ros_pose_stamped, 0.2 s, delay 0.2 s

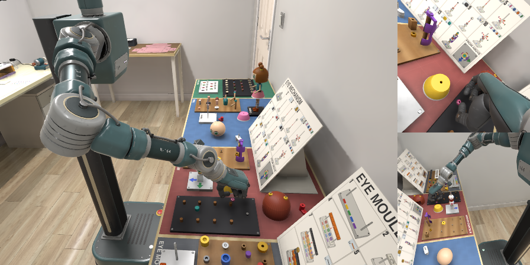R 519 -289 20, 1 3 -100, 95 31 2, 8, tips 18 30 106, 18 65 107, 6 43 74, -10 40 66, -21 39 60. Base. Camera 473 -872 615, -8 85 -52, 100 8 -4
pose: {position: {x: 0.5191, y: -0.2893, z: 0.0199}, orientation: {x: -0.586, y: -0.810, z: -0.015, w: 0.003}}
gripper: {position: 0.0085}
thumb: {thumb_x: 0.0176, thumb_y: 0.0304, thumb_z: 0.1065}
index: {index_x: 0.0177, index_y: 0.0646, index_z: 0.1075}
middle: {middle_x: 0.0063, middle_y: 0.0431, middle_z: 0.0737}
ring: {ring_x: -0.0097, ring_y: 0.0399, ring_z: 0.0662}
little: {little_x: -0.0210, little_y: 0.0390, little_z: 0.0597}
base: {forward: 0.0000, left: 0.0000, turn_left: 0.000}

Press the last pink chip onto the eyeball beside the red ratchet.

pose: {position: {x: 0.5203, y: -0.2887, z: 0.0165}, orientation: {x: -0.545, y: -0.839, z: 0.000, w: 0.000}}
thumb: {thumb_x: 0.0177, thumb_y: 0.0302, thumb_z: 0.1065}
index: {index_x: 0.0177, index_y: 0.0646, index_z: 0.1074}
middle: {middle_x: 0.0063, middle_y: 0.0432, middle_z: 0.0738}
ring: {ring_x: -0.0099, ring_y: 0.0399, ring_z: 0.0660}
little: {little_x: -0.0208, little_y: 0.0389, little_z: 0.0598}
base: {forward: 0.0000, left: -0.0001, turn_left: 0.000}
